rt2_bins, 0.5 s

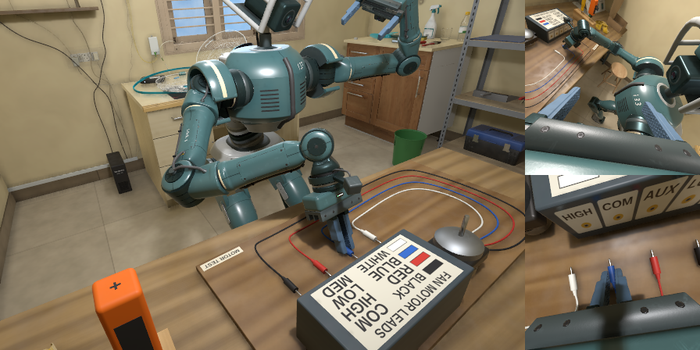R 563 -206 27, 43 -1 -90, 0 -100 0, 11. L 243 183 384, -1 -83 -56, -93 -20 31, 110. Base. Camera 867 -602 460, -72 49 -49, 58 81 -4

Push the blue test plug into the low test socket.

0 129 116 142 128 128 128 255 128 128 128 128 128 128 0 128 128 128
